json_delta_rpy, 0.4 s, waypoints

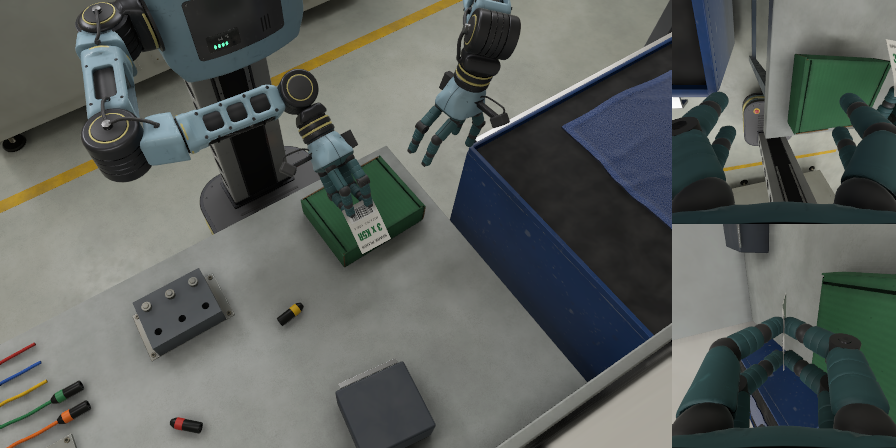R 570 -1 129, 83 3 -56, -56 -2 -83, 0, tips 19 -6 130, 19 5 129, -19 5 130, -19 -6 130. L 551 195 150, 3 -29 -96, 11 -95 29, 100, tips 19 58 131, 19 -58 131, -19 -58 131, -19 58 131. Base. Camera 1015 -265 935, -46 23 -86, 51 86 -5

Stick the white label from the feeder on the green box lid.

{"right": {"position": {"x": -55.1, "y": 36.7, "z": -15.7}, "rotation": {"roll": -0.1, "pitch": 1.8, "yaw": 1.8}, "thumb": {"thumb_x": 0.0, "thumb_y": 14.4, "thumb_z": -7.6}, "index": {"index_x": 0.0, "index_y": -18.4, "index_z": -10.6}, "middle": {"middle_x": 0.0, "middle_y": -19.3, "middle_z": -11.6}, "ring": {"ring_x": 0.0, "ring_y": 20.9, "ring_z": -11.9}}, "left": {"position": {"x": 1.3, "y": -43.0, "z": -42.9}, "thumb": {"thumb_x": 0.0, "thumb_y": 0.2, "thumb_z": -0.1}, "index": {"index_x": 0.0, "index_y": -0.4, "index_z": -0.3}, "middle": {"middle_x": 0.0, "middle_y": -0.2, "middle_z": 0.2}, "ring": {"ring_x": 0.0, "ring_y": 0.0, "ring_z": -0.1}}}
